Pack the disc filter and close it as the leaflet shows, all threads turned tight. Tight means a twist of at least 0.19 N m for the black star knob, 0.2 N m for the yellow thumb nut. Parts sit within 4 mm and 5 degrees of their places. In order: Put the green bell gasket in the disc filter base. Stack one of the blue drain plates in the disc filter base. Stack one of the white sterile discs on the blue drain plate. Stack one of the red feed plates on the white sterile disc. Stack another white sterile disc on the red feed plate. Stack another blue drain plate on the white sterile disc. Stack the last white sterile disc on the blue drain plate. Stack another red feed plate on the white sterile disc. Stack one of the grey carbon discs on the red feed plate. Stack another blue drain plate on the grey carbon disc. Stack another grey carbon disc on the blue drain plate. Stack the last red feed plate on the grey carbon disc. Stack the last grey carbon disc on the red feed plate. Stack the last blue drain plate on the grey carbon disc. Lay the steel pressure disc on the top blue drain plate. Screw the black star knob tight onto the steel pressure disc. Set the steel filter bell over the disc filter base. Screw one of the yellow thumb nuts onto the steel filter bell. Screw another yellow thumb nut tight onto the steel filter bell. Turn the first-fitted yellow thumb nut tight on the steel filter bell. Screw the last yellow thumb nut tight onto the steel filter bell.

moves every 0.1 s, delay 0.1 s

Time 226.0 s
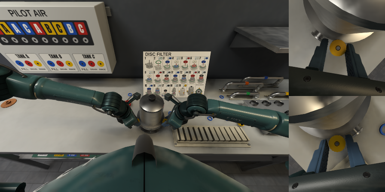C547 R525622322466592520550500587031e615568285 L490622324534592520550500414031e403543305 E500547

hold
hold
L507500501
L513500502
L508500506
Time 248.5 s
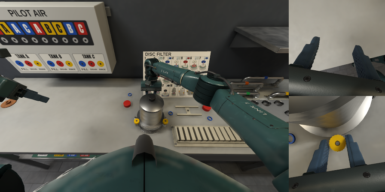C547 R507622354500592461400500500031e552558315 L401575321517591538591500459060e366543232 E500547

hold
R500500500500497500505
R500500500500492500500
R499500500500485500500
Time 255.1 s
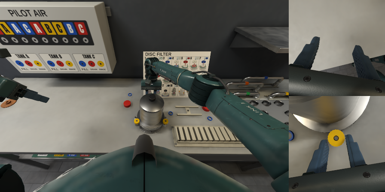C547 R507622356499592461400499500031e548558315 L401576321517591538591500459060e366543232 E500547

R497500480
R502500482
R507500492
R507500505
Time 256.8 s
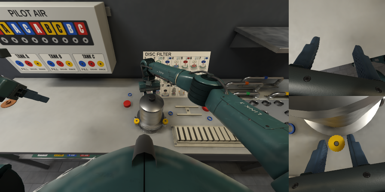C547 R507622354510592462403500475036e547558315 L401575321517591538591500459060e366543232 E500547

R500500500500482500500
R500500500500488500464
hold
hold
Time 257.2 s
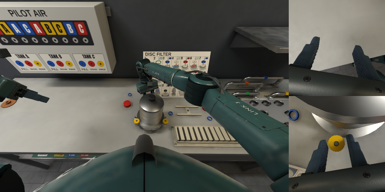C547 R507622354518592466412500453029e543557314 L401575321517591538591500459060e366543232 E500547

hold
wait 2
R500500500500503500500
R500500500500506500500
R499500500500512500500
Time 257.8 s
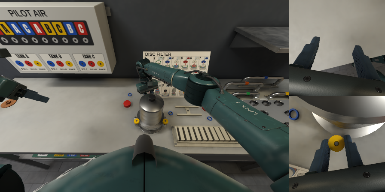C547 R507622354518592466411500454026e543557314 L401575321517591538591500459060e366543232 E500547

R499500500500517500500
R499500500500520500500
R500500499500521500500
R500500499500521500500
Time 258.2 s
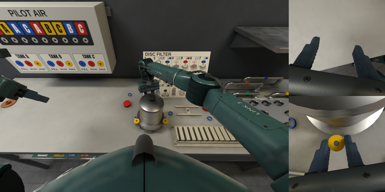C547 R507622354510592463404500473027e545557315 L401575321517591538591500459060e366543232 E500547

R499500500500519500500
R499500500500514500500
R500500500500509500500
hold
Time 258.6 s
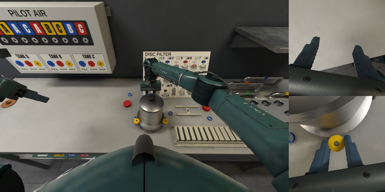C547 R507622354500592461400500499026e551559315 L401575321517591538591500459060e366543232 E500547

hold
R500500500500503500500
R500500500500507500500
R499500501500514500500
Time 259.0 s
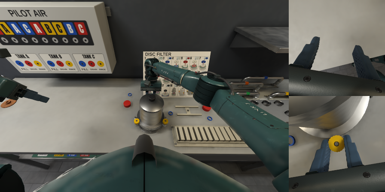C547 R507622353498592461400500505025e552559315 L401575321517591538591500459060e366543232 E500547

R499500501500519500500
R499500501501523500500
R500500501501524500500
R500500500500524501500
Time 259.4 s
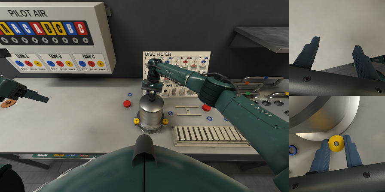C547 R507622353490592463404500528025e558560315 L401575321517591538591500459060e366543232 E500547

R499500500500522500500
R499500500500517500500
R500500500500511500500
R500500501500506500500
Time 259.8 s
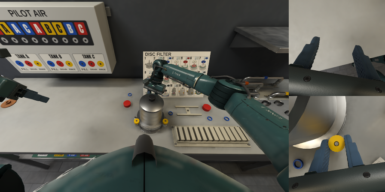C547 R507622353479592468416500554027e566562314 L401575321517591538591500459060e366543233 E500547

hold
hold
R500500501500501500510
hold
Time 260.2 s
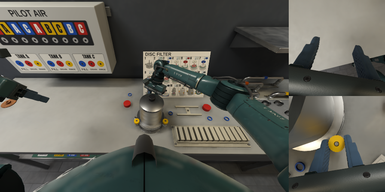C547 R507622353477592468419500558026e568562314 L401575321517591538591500459060e366543233 E500547

hold
hold
hold
hold
R500500500500496500500
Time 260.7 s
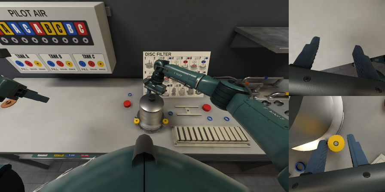C547 R507622354477592469419500559037e568562314 L401575321517591538591500459060e366543232 E500547

R500500500500492500500
R500500499500485500500
R500500499500478500500
R500500500500474500500
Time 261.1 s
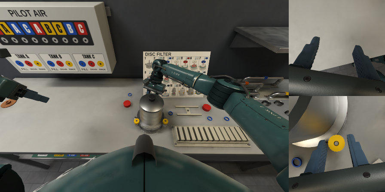C547 R507622354482592465411499545037e565562314 L401575321517591538591500459060e366543232 E500547

R500500500500472499500
R500500500500472499500
R500500500500472500500
R501500500500472500500
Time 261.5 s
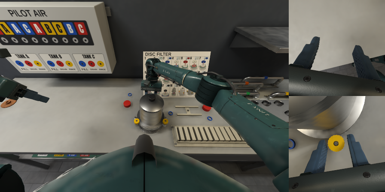C547 R507622354498592461400500506037e554559315 L401576321517591538591500459060e366543233 E500547

R501500500500472500500
R500500500500473500500
R500500500500476499500
R500500500500482499500
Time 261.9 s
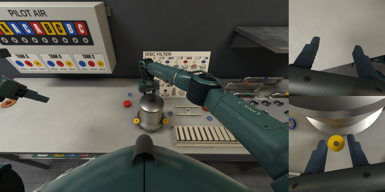C547 R507622354511592463404499470037e545557315 L401575321517591538591500459060e366543233 E500547

R500500500500488500463
hold
R500500500
R500500500500500500500
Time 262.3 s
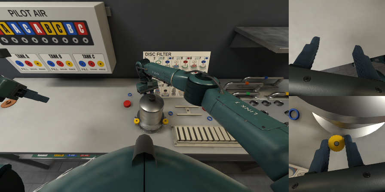C547 R507622354518592466412500453026e543557314 L401575321517591538591500459060e366543233 E500547

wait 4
R500500500500503500500
R500500500500506500500
R499500500500513500500
R499500500500519500500
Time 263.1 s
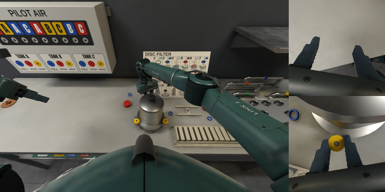C547 R507622354518592465411500455025e543557314 L401576321517591538591500459060e366543232 E500547

R500500500500521500500
R500500499500521500500
R500500500500521500500
R499500500500520500500
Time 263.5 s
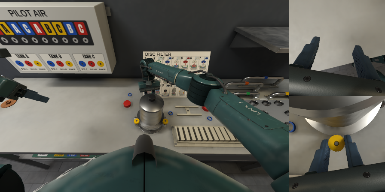C547 R507622354508592462402500480027e547557315 L401575321517591538591500459060e366543232 E500547

R499500500500515500500
R500500500501509500500
R500500500500504500500
R500500500500502500500
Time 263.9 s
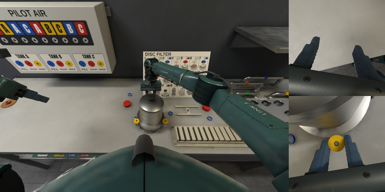C547 R507622353499592461400500502026e552558315 L401575321517591538591500459060e366543232 E500547

hold
hold
R500500500500502500500
R500500500500505500500
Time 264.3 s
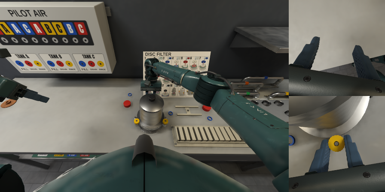C547 R507622353499592461400500503026e552559315 L401575321517591538591500459060e366543232 E500547

R500500500500510500500
R499500500500513500500
R499500500500515500500
R500500500500514500500
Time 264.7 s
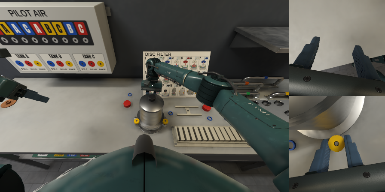C547 R507622353494592462401500516026e555559315 L401575321517591538591500459060e366543232 E500547

R500500500500511501500
R500500501500507500500
R500500501500505500500
hold
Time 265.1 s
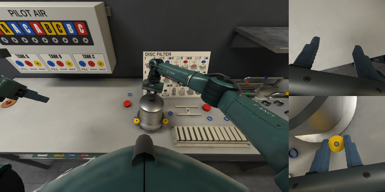C547 R507622353488592463405500530025e559560315 L401575321517591538591500459060e366543232 E500547

hold
R500500501500501500511
hold
R499500500
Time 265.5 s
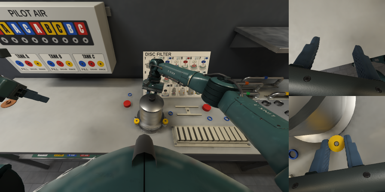C547 R507622354488592463405500532031e560560315 L401575321517591538591500459060e366543233 E500547

hold
R500499500
R500493503500495500500
R500485506500489500500
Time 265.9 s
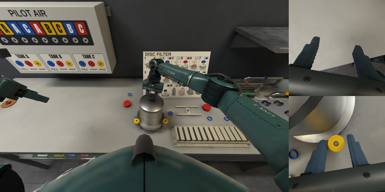C547 R507622354487592463405500532036e560560315 L401575321517591538591500459060e366543232 E500547

R500473508500487500500
R503462510500487500524
R511456509500492500500
R520456505
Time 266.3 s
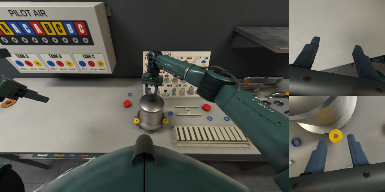C547 R507611357493592461401500516042e554553316 L401576321517591538591500459060e366543232 E500547

R529458502
R534459500
R535461500e531476499
R531465499e527469497 Le500501500
